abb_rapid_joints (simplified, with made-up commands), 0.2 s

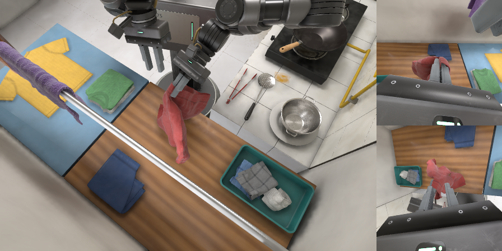R joints 155 -3 -107 74 -70 50 8, 477 42 1227, 35 18 -92, -16 -95 -25, 28. L joints 143 35 -102 134 -55 -13 -21, 495 93 1131, 74 -45 -51, -57 -82 -10, 2. Torso joints 576. Base. Camera 841 224 1751, -37 -9 -93, -22 98 -1
T_ROB_R: MoveAbsJ [154.9,-3.4,-107.3,74.0,-70.0,49.5,7.8], v10, fine, tool0;
T_ROB_R: g_MoveTo 28.0;
T_ROB_L: MoveAbsJ [143.3,34.8,-101.8,134.2,-54.5,-13.2,-20.7], v10, fine, tool0;
T_ROB_L: g_MoveTo 2.0;
Set_torso [576.0];
Set_base [0.0,0.0,0.0];

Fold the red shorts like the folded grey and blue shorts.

T_ROB_R: MoveAbsJ [155.0,-3.3,-107.3,74.0,-70.1,49.6,7.7], v10, fine, tool0;
T_ROB_L: MoveAbsJ [143.4,34.8,-101.7,134.2,-54.5,-13.3,-20.6], v10, fine, tool0;
T_ROB_L: g_MoveTo 0.0;
Set_base [0.1,0.0,0.0];
